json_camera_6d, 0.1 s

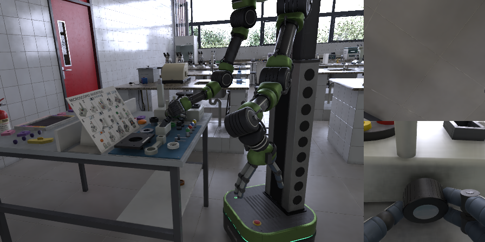R -13 -28 1592, 37 15 92, 93 -12 -36, 36, tips 0 -26 145, 12 26 146, -12 27 146. L 247 212 777, 4 96 27, 97 -11 23, 126, tips 0 75 145, 12 -74 147, -12 -74 147. Base. Camera 438, -4 -96 -27
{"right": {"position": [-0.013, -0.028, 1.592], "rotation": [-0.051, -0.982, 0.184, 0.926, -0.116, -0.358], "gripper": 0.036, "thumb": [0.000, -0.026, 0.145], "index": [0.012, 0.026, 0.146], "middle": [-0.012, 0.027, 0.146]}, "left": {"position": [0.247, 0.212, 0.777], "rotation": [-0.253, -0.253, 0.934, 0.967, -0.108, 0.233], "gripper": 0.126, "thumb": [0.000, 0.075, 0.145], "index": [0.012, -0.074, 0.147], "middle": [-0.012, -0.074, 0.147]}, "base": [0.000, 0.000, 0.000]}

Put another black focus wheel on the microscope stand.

{"right": {"position": [-0.011, -0.030, 1.598], "rotation": [-0.052, -0.982, 0.182, 0.927, -0.115, -0.358], "gripper": 0.020, "thumb": [0.000, -0.010, 0.140], "index": [0.012, 0.011, 0.142], "middle": [-0.012, 0.013, 0.142]}, "left": {"position": [0.247, 0.212, 0.777], "rotation": [-0.253, -0.251, 0.934, 0.967, -0.108, 0.233], "gripper": 0.126, "thumb": [0.000, 0.075, 0.145], "index": [0.012, -0.074, 0.147], "middle": [-0.012, -0.074, 0.147]}, "base": [0.000, 0.000, 0.000]}
